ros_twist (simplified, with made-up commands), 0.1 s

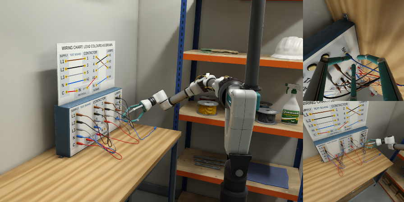R 631 -617 938, 77 45 -46, -61 73 -31, 26, tips 0 -18 200, 17 10 200, -17 10 200. Base. Camera 269 1229 1525, 10 -97 -24, -99 -11 5

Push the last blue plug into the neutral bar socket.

twist: {linear: {x: -0.065, y: -0.071, z: 0.027}, angular: {x: -0.34, y: 0.17, z: -0.59}}
gripper: {position: 0.027}
thumb: {thumb_x: 0.000, thumb_y: 0.000, thumb_z: 0.000}
index: {index_x: 0.000, index_y: 0.000, index_z: 0.000}
middle: {middle_x: 0.000, middle_y: 0.000, middle_z: 0.000}
cmd_vel: {linear: {x: 0.000, y: 0.000}, angular: {z: 0.00}}
